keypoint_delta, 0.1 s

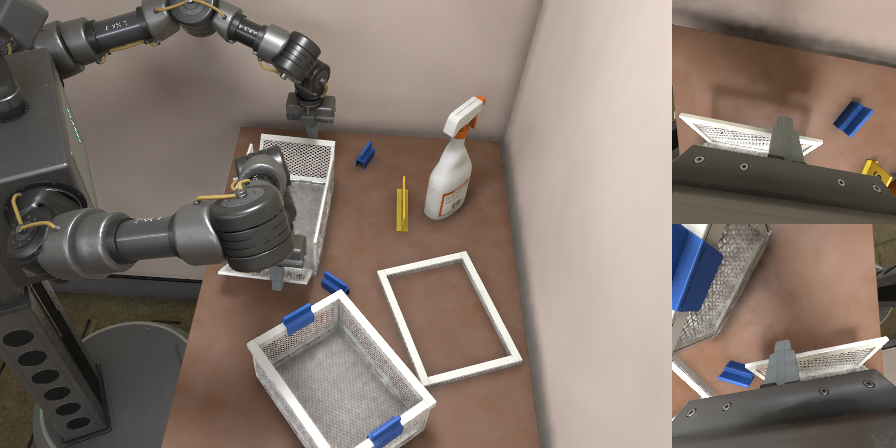R -105 1080 758, -1 99 -14, -99 1 14, 0. L -44 1079 1204, 2 99 13, 99 -1 -14, 0. Base. Camera 1166, 1 76 65, 100 -1 0

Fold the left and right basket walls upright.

R503479517502502514502502514 L497480483499502485499502485 B500500500
